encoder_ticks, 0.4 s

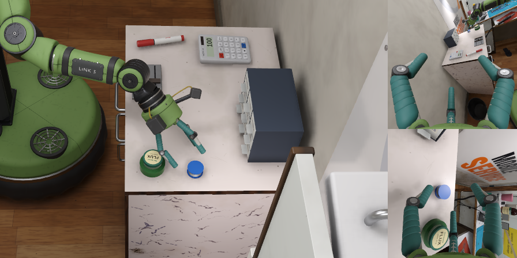R joints 14 61 -3 69 33 -46 124, 529 -693 64, 59 -50 -63, 48 -40 78, 82. L joints 19 30 5 130 -87 74 -27, 429 93 289, 34 -92 -18, -94 -34 -4, 102. Torso joints 777. Camera 382 -1560 1326, 10 59 -80, 99 -6 8
2207,2738,2013,2837,2422,1528,3462,82,2259,2386,2105,3531,1054,2890,1739,102,777

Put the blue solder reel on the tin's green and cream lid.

2295,2696,1970,2723,2422,1577,3396,82,2259,2385,2104,3530,1053,2890,1739,102,777
